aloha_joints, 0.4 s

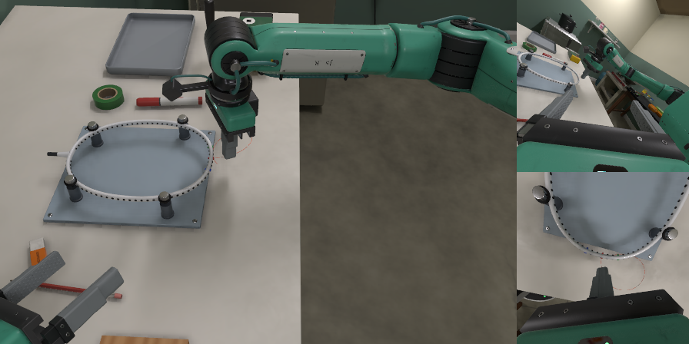R joints 78 24 -75 78 -104 95 -12, 691 -114 834, 4 3 -100, 89 -45 2, 0. L joints 30 43 -11 98 -54 73 -34, 585 241 965, 11 -99 -7, -89 -13 44, 110. Torso joints 510. Camera 219 363 1467, 45 -53 -72, -76 -65 0
[0.518, 0.756, -0.194, 1.715, -0.943, 1.272, -0.597, 1.00, 1.365, 0.420, -1.303, 1.362, -1.810, 1.661, -0.207, 0.00, 0.510]

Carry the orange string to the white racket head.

[0.517, 0.756, -0.193, 1.715, -0.942, 1.272, -0.597, 1.00, 1.370, 0.370, -1.300, 1.302, -1.813, 1.696, 0.027, 0.00, 0.510]
